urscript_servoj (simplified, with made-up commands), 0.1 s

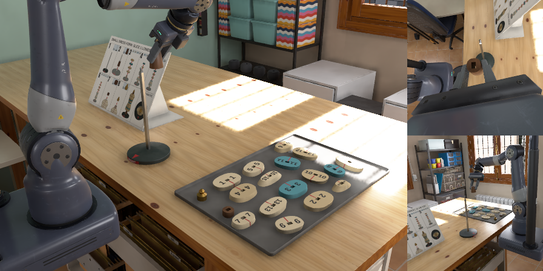R joints 9 15 81 37 99 -111, 419 79 346, -14 63 -76, 97 23 0, 32. Torso joints 589. Base. Camera -228 -888 647, 58 69 -43, 76 -65 -3
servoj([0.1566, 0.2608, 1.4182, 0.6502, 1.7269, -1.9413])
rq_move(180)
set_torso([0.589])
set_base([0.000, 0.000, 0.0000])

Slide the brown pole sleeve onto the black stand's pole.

servoj([0.0510, 0.2555, 1.4294, 0.6744, 1.6564, -1.8614])
rq_move(194)
set_base([0.000, 0.000, -0.0005])
